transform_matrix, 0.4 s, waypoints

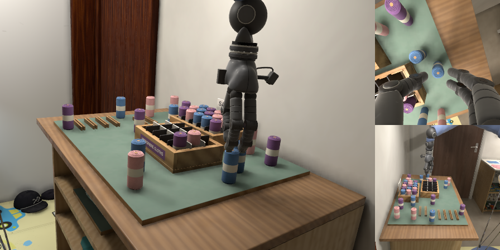R 782 -299 120, -1 -1 -100, -15 -99 1, 43, tips 0 -34 177, 15 32 178, -15 32 178. Base. Camera 479 -918 339, 29 92 -28, 96 -28 8
matrix: 0.989 -0.149 -0.008 0.782 -0.149 -0.989 -0.009 -0.299 -0.006 0.010 -1.000 0.120; gripper: 0.043; thumb: 0.000 -0.034 0.177; index: 0.015 0.032 0.178; middle: -0.015 0.032 0.178
base: 0.000 0.000 0.000

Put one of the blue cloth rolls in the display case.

matrix: 0.989 -0.150 -0.005 0.783 -0.150 -0.989 -0.010 -0.300 -0.003 0.011 -1.000 0.113; gripper: 0.036; thumb: 0.000 -0.028 0.177; index: 0.015 0.026 0.178; middle: -0.015 0.027 0.178
